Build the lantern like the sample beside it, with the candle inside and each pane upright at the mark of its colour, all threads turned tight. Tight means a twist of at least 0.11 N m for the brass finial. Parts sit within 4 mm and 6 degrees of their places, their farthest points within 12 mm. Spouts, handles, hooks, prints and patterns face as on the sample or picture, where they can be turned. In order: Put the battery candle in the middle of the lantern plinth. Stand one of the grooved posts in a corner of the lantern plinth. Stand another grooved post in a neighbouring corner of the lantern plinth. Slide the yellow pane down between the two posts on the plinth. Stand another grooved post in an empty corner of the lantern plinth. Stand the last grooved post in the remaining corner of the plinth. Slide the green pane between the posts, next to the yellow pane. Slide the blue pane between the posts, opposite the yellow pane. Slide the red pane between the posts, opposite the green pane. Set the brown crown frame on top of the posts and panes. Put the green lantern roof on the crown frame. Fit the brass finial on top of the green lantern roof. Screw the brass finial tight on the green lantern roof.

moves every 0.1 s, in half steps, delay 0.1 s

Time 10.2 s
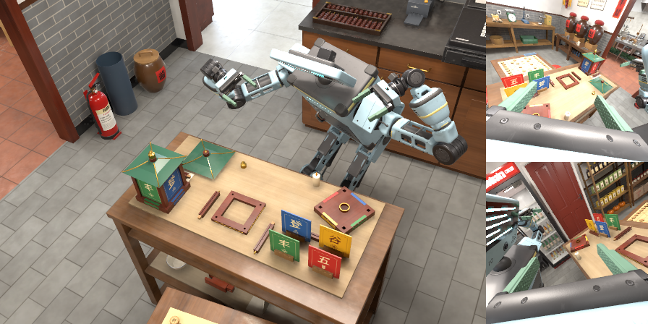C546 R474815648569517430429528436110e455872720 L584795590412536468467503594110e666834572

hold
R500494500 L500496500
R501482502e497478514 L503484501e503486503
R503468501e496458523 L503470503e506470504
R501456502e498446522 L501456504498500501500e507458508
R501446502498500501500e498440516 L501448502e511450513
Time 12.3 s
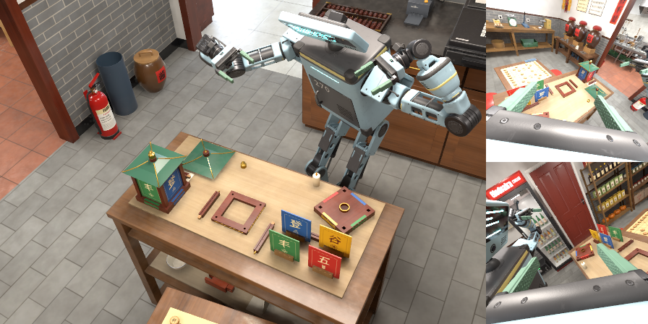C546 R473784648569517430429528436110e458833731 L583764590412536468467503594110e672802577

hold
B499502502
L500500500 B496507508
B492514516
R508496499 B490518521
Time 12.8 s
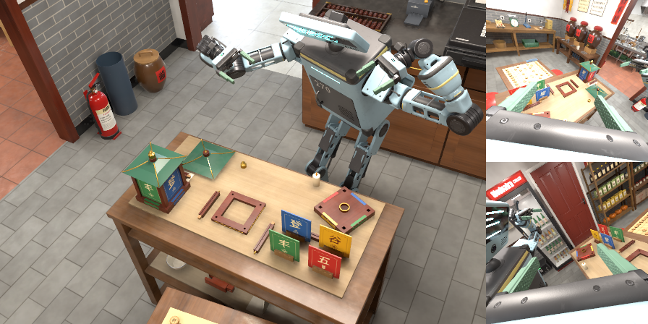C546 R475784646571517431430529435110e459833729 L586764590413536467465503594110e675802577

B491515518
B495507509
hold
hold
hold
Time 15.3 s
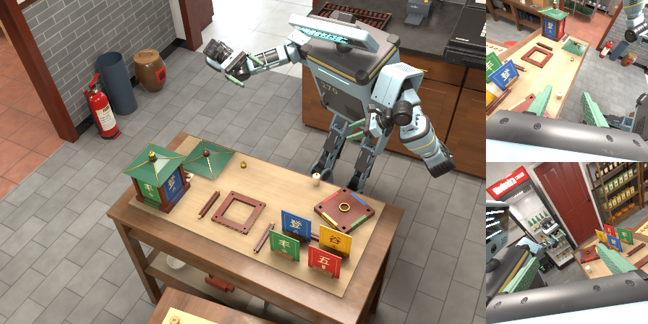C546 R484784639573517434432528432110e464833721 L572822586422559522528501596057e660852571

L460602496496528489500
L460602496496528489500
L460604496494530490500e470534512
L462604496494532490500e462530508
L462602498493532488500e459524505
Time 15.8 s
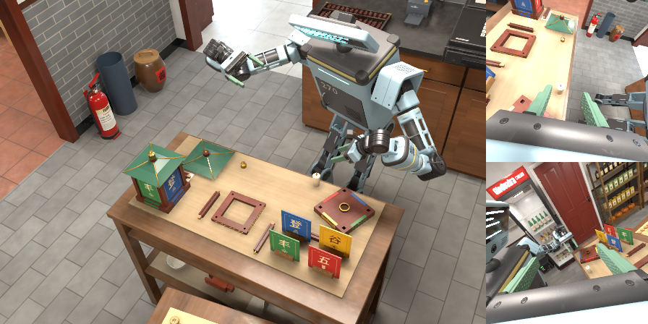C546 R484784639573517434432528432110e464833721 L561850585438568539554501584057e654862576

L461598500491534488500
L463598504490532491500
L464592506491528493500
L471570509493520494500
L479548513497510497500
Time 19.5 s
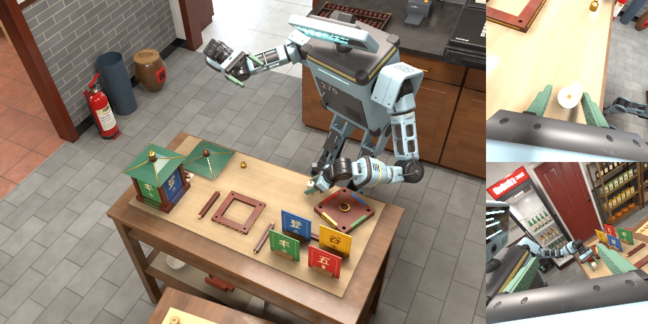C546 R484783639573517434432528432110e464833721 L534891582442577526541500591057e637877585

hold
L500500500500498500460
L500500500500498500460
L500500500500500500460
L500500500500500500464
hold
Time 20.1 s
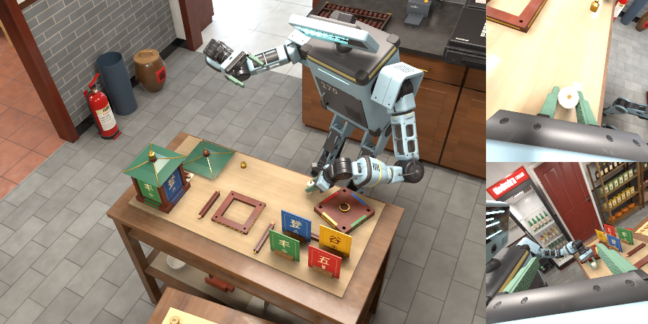C546 R484784639573517434432528432110e464833721 L534891582441577526540500592031e637877585

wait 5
L500490500
L500474500e492498497
L504456494
L515442488
L532440472
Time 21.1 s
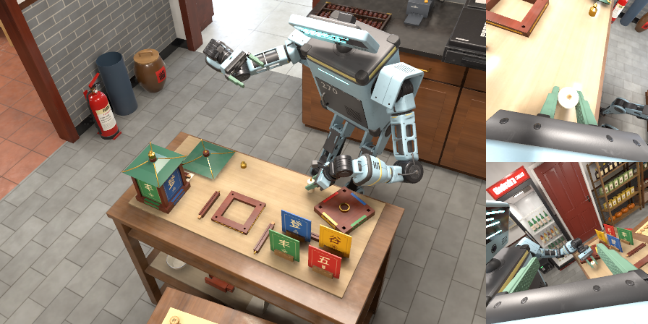C546 R484783639573517434432528432110e464833721 L535886582441577525540500592031e636876584

L551446454
L563458443501498502500
L568466439e553474488
L569472436e550474491
L571478435e551472493
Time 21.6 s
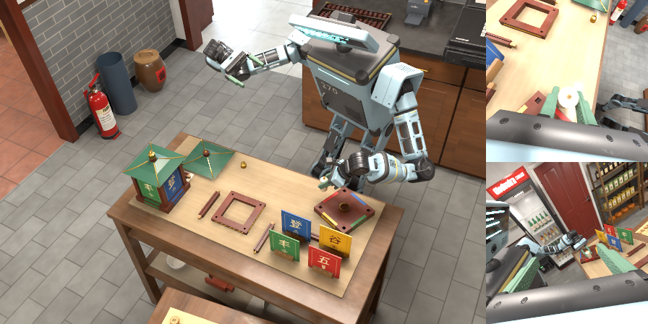C546 R484784639573517434432528432110e464833721 L549873569440576525539500592031e646868578

L568490437499498498500e549474500
L563508443e545484506
L546522458500498500500
L524536480
L506530493
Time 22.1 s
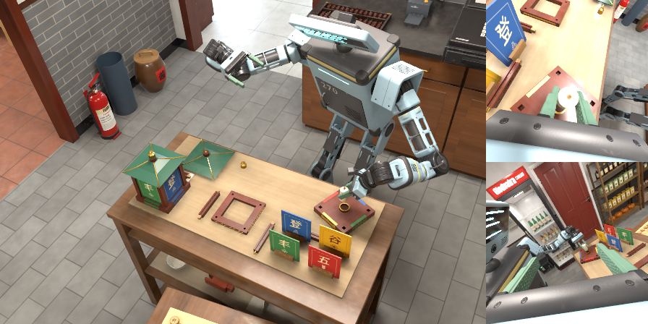C546 R484784639573517434432529432110e464833721 L565872554440576525538500593031e658863578

hold
L498504501
hold
hold
hold
L499512498
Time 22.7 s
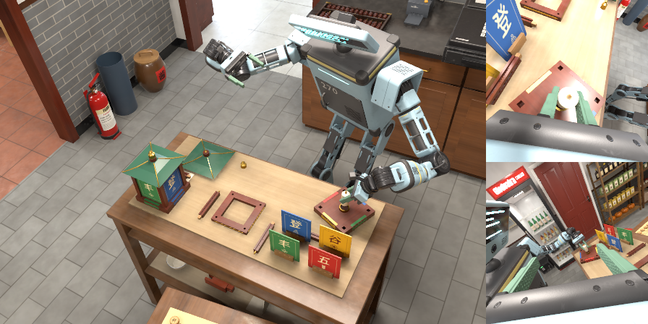C546 R484783639573517434432528432110e464833721 L566876553440576524538500593031e659864579

L499526496
L499528498499500498500
L499522498
L500512500
hold
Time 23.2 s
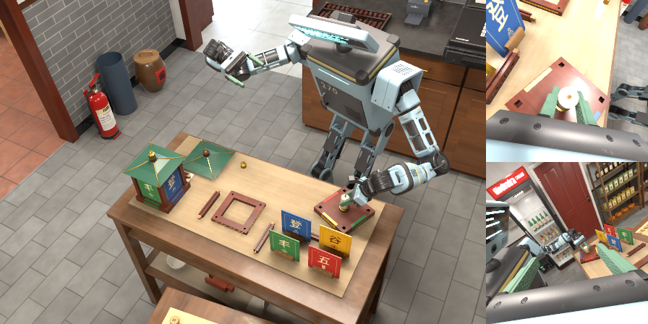C546 R484784639573517434432528432110e464833721 L566881553440577524538500593031e659866581

hold
hold
L499510498
L501518497501500502500
L502514499
L500504500
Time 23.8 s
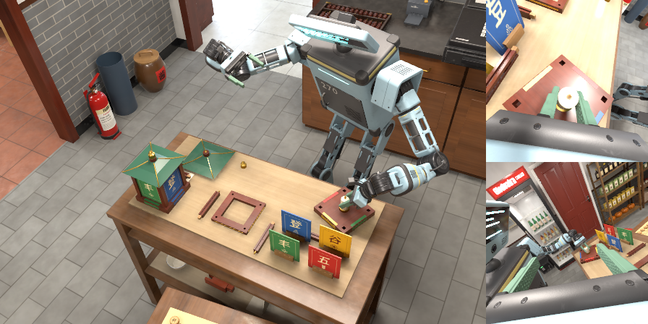C546 R484784639573517434432528432110e464833721 L566884553440576524538500593031e659866581

hold
hold
L500504500500500500526
hold
hold
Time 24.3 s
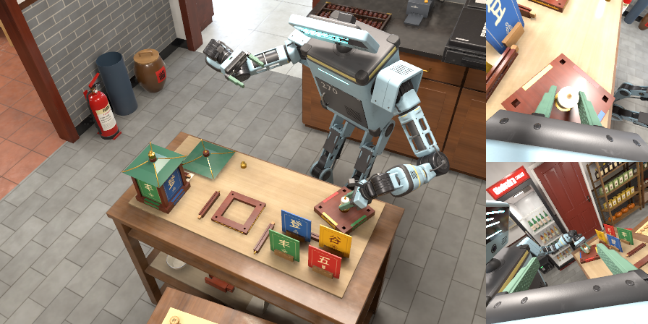C546 R484784639573517434432528432110e464833721 L566884553440576524537500593048e660867582

hold
hold
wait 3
L513482495
L528464489
L543444483e522474491
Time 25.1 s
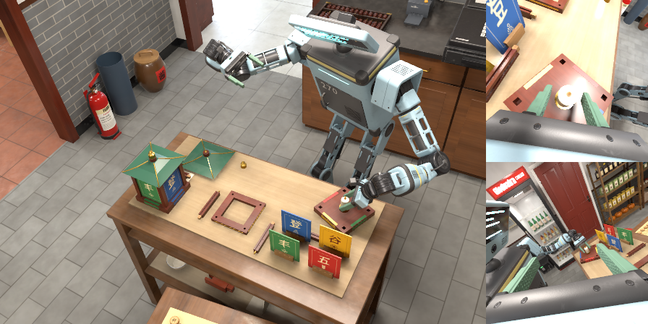C546 R484784639573517434432528432110e464833721 L567882552440576524537500593057e660866582

L547428483e523470489
L533416496e514466481
L513414510
L501428514
L499450513
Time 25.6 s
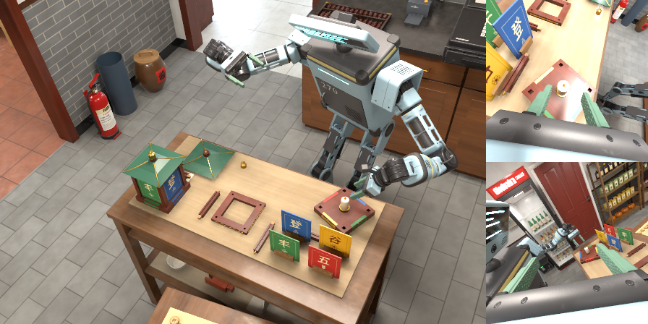C546 R484783639573517434432528432110e464833721 L576862551440576524537501593057e665858578

L498474507
hold
hold
hold
B501500499
B508499491
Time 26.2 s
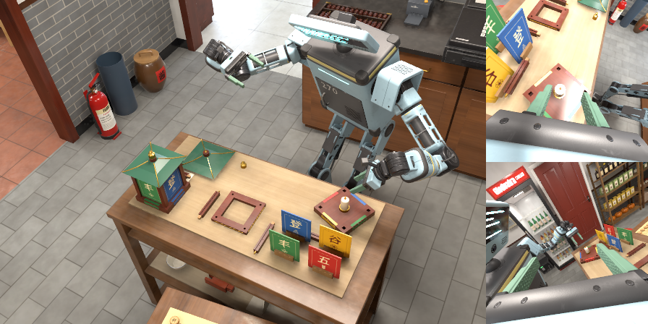C546 R484784639573517434432528432110e464833721 L575857552440576524538500593057e665855575

B522497477
B537494462
B549492450
B555491442
L498500501 B557490439
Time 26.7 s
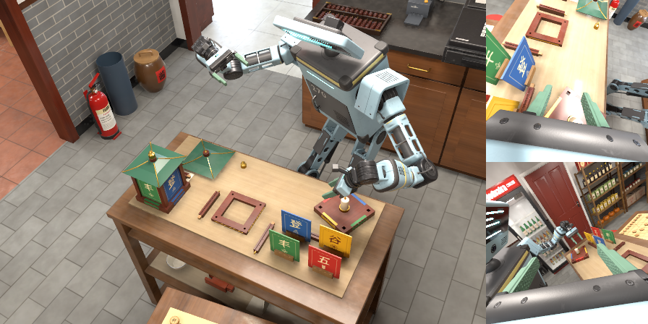C546 R463784644564517425424528441110e455833727 L543857547443576531549500587057e640855561

B554491443
B547492451
B534494464
B519497480
hold
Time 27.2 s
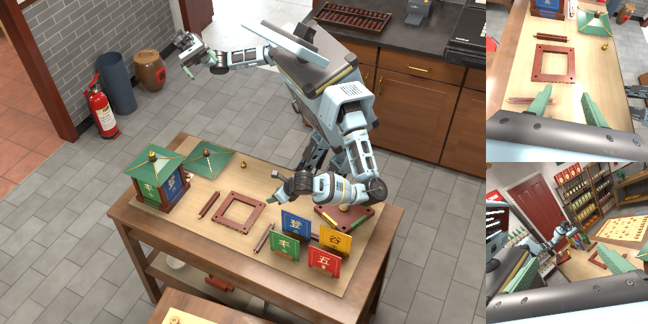C546 R433784656550517415415529456110e441833740 L495857546450576541564500577057e590855542

hold
hold
hold
hold
hold
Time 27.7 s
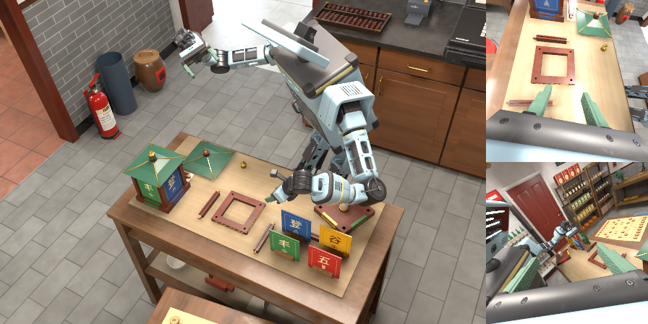C546 R435784656550517415415528456110e440833740 L496857546450576541564500577057e588855541

hold
L501482497504496494484
L495464493510492487500
L491448488513488480500
L492442486516486474500e463440467
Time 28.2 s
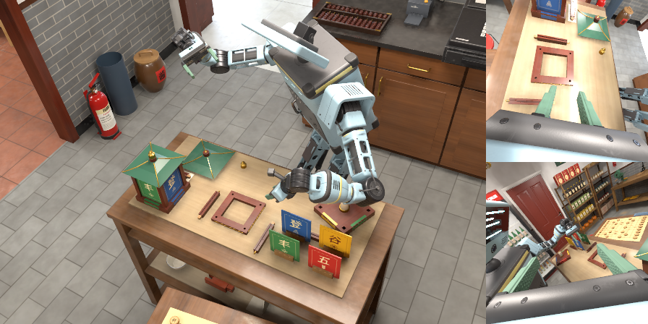C546 R435783657550517415415528456110e440833740 L495852545453577543560493579041e585852539

L492440484517482472500e464434469
L492444484516480470500e462438474
L491450482514480471500e460442479
L490454480514480469500e459446484
L489456478512478470500e456448487
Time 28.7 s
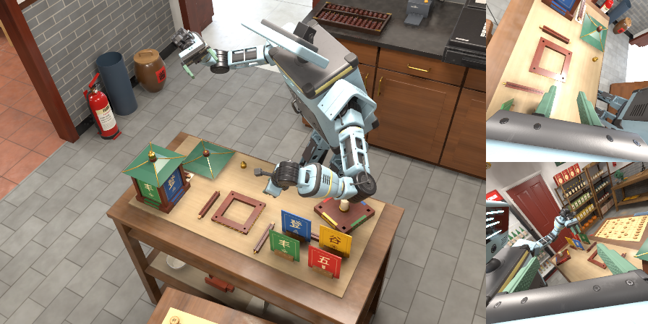C546 R435784656550517415415528456110e440833740 L493837541467582547540467585041e575836532

L489460477509478468500e456450492
L488464475507478469500e457450495
L486470475505478470500e458452497
L485478474503476471500e461450498
L485484472501476470500e466442501
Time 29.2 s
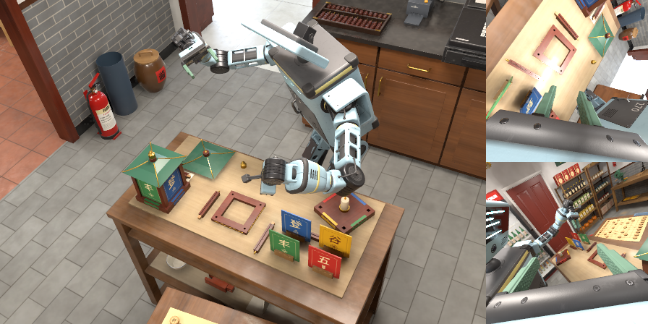C546 R435784656550517415415528456110e440833740 L490827534482585549510452587041e563822530

L484490470499476470500e469440504
L486500469497474471500e472442505
L486508469495474472500e471452507
L485516467493474472500e468464511
L483528468492472473500e463476510
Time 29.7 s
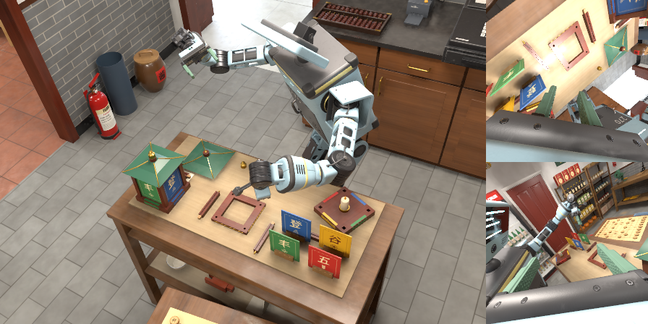C546 R435784657550517415415528456110e440833740 L486826526495589545476455586041e555807531

L485534467490472476500e465486510
L486546469490472476500e468490511
L486554471489470477500e467494509
L487560473487470479500
L487570473487470479500
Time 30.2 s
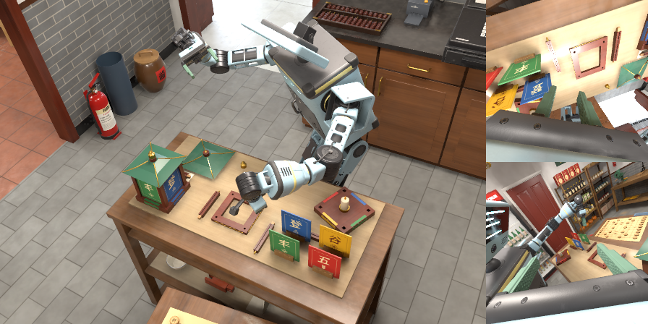C546 R435783657550517415415528456110e440833740 L482837518505593537444472578041e545803534

L488578475486470480500
L489586477484468482500
L489596478485468484500
L490602480487472488500
L493606483487476490500
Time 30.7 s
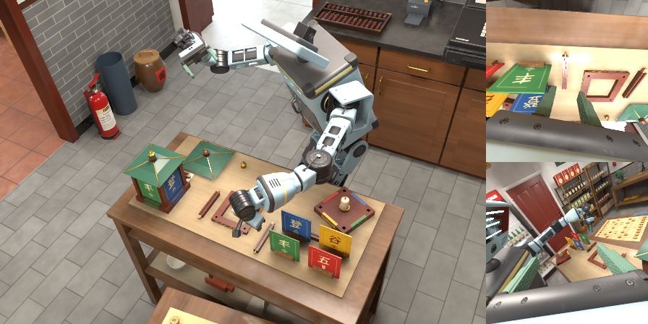C546 R435783657550517415415528456110e440833740 L478861511512595528421492560041e538810536

L496602489489480494500
L499580496492488497500
L503556501497494499500
L501528504
L501508502498498501500
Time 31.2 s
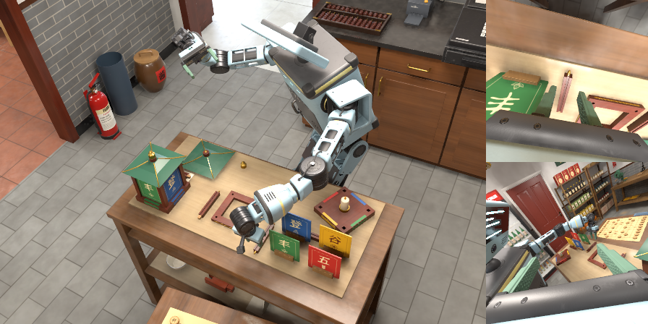C546 R435783656550517415415528456110e440833740 L478882510513596523413500550041e535820538

L500500500
L499500498500500500500
hold
hold
hold
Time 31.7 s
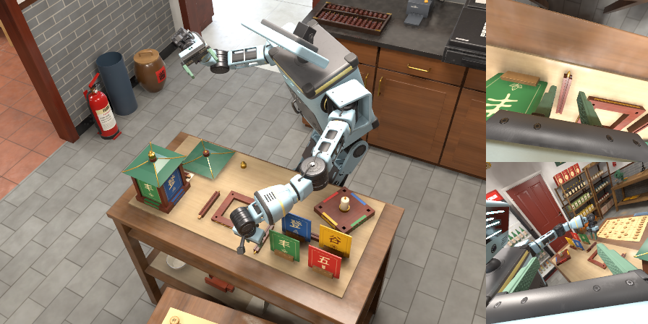C546 R435784656550517415415528456110e440833740 L477882510513597523413500549041e535821538

L505520507
L510542513
L513554516500498500500
L510550513
L506540510
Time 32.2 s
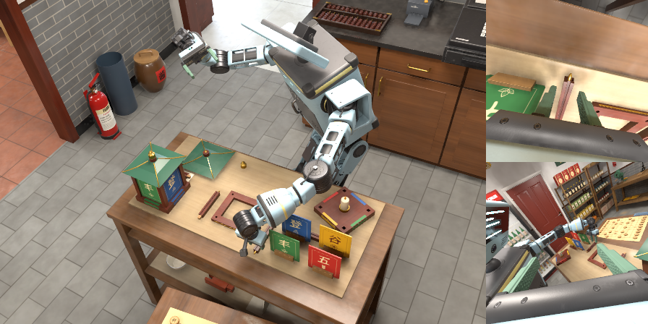C546 R435784656550517415415528456110e440833740 L479891512513597523413500549041e538824537

L504530509
L502516506
hold
hold
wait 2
L500500500500500500460
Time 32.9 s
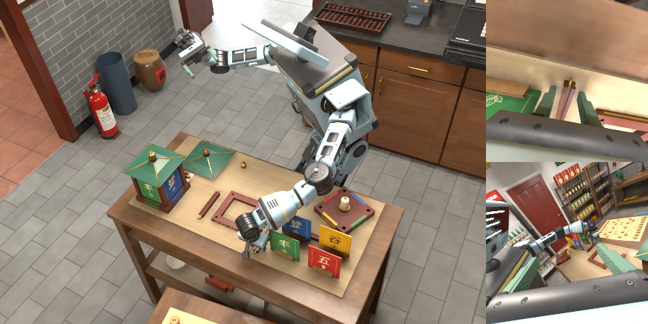C546 R435783657550517415415528456110e440833740 L480896514512597523413500549041e539827537

hold
hold
hold
hold
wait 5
L500490500
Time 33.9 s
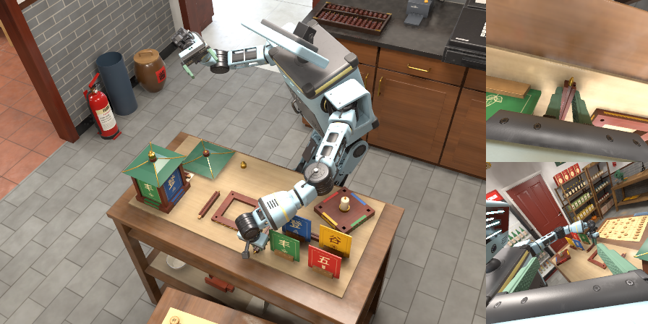C546 R435784656550517415415528456110e440833740 L480896514512597523413500549020e539827537

L499470498
L499444498
L500424500
L501406504
L502394506e513448490
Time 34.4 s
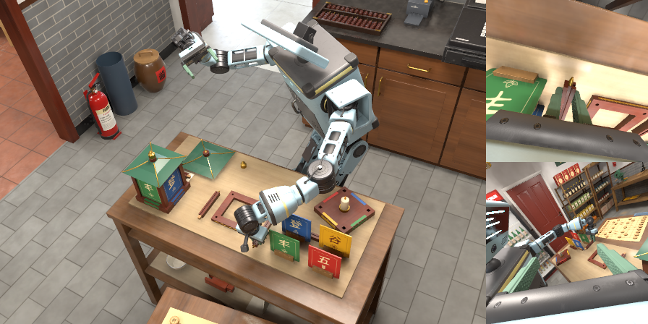C546 R435783656550517415415528456110e440833740 L480883514512597522413500549020e542822535

L505390507
L507388506
L508392510
L513396516
L519416521
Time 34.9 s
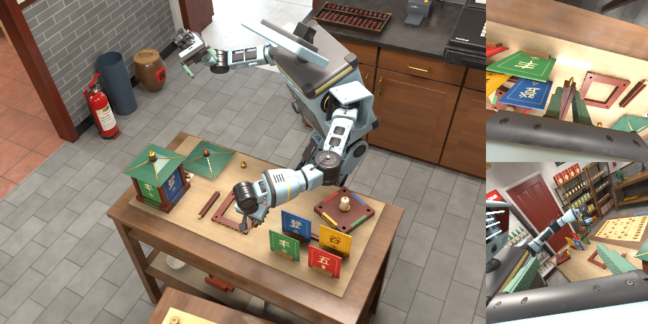C546 R435783656550517415415528456110e440833740 L482854516512597522413500549020e546809533

L522446523
L519474521
hold
L501498502
hold
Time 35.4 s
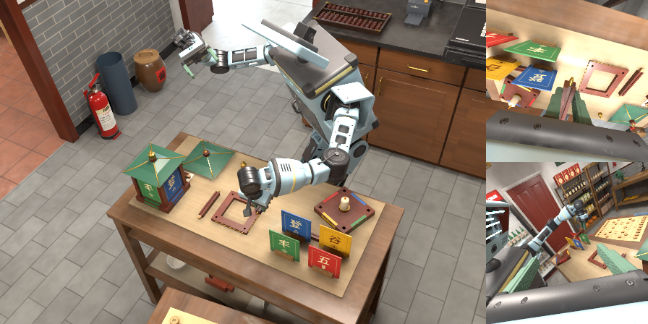C546 R435784656550517415415528456110e440833740 L486843520512597522413500549020e551805532

hold
B499501502
B498504506
B496509512
B494514519
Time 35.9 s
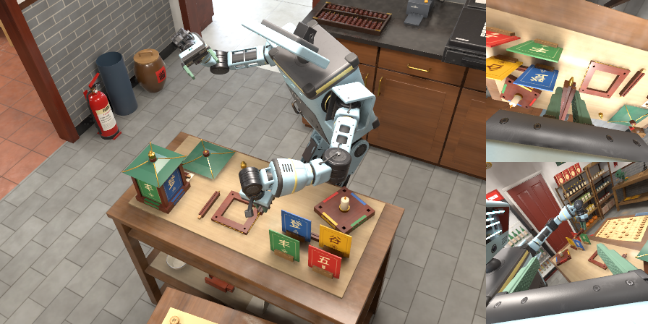C546 R435784655551517416415528455110e440833739 L489843519512597522412500548020e553805531

B492518526
B491522532
B489526538
B487529542
L502500499 B486532545
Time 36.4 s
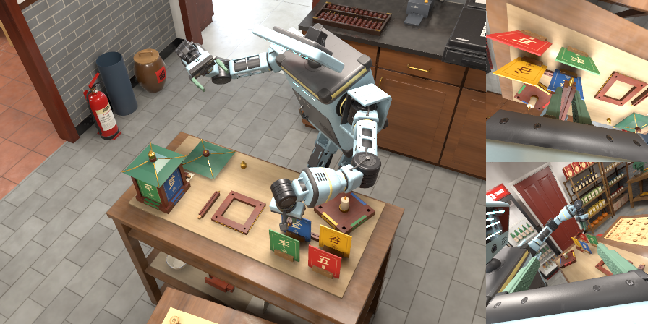C546 R448784632560517422421528445110e443833719 L517843504510597524407500537020e576805524

B485534548
B484536551
B484536552
B483536553
B483536553
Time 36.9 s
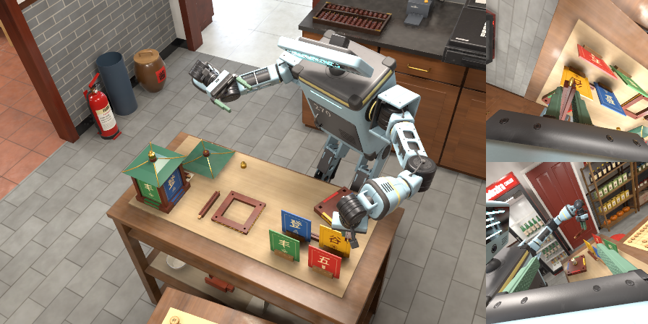C546 R475784599574517435433528431110e452833685 L566844486505597525402500519020e619805517

B484536551
B485534549
B486532546
B487529543
B488526538
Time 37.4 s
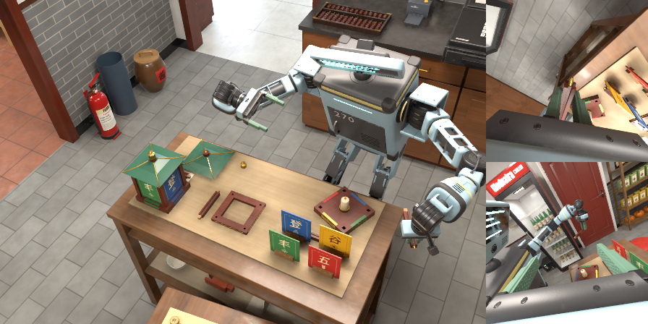C546 R506784573585517450447528420110e469833652 L617844478500597526400500501020e664805519

B490523533
B492519527
B494514521
B496510514
B498506507
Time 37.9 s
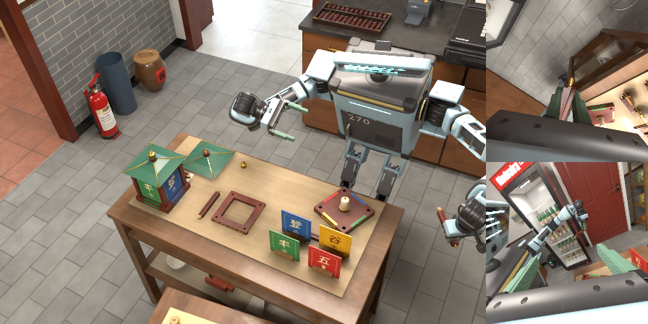C546 R526783560590517459456528415110e481833633 L646844478497597526400500490020e691805525

hold
hold
hold
hold
hold
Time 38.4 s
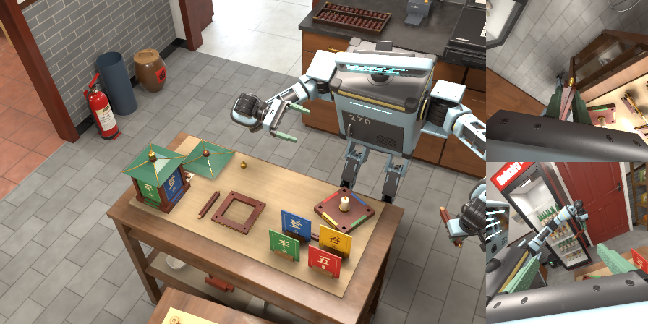C546 R527784560590517459456528415110e483833631 L647843478497597526401500490020e694805525

L493500503498506505500
L481500507496512512500
L470500512494518517500
L463500515492522523500
L459502516491524525500
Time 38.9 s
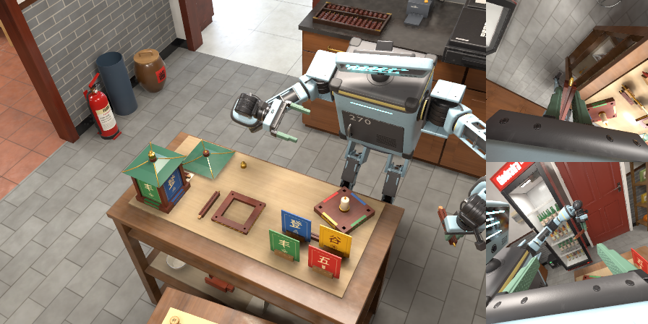C546 R527784560590517459456528415110e483833631 L643843480490597522400490500020e696806526

L457500517491524525500
L455500518491526525500
L455500518491526527500
L453500518491526527500
L452498519491524525500
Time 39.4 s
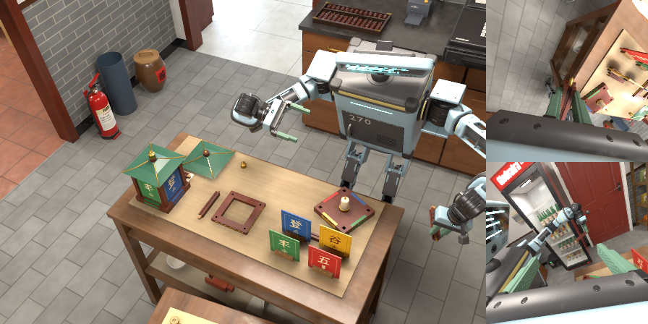C546 R527784560590517459456528415110e483833631 L631844485472594518409468525020e700809527

L450500520491524525500
L449500522491526527500
L447500523491526527500
L445498524491526525500
L441498525489526526500e495508498
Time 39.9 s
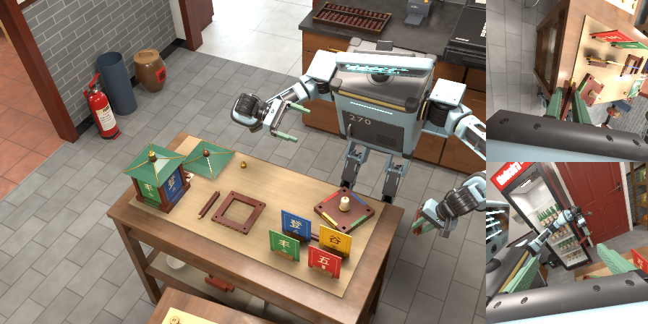C546 R527784560590517459456528415110e483833631 L617844490454587519427451549020e701812527

L440500528491524525500
L440498528491526525500
L440498528491526527500
L438498529489524528500
L439500531491524525500
